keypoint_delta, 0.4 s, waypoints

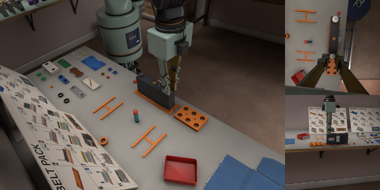R 57 486 520, 0 100 0, 74 0 67, 22. Base. Camera 606, -7 71 70, 100 9 0

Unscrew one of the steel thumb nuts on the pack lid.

R500501500520499494481499508 B500500500
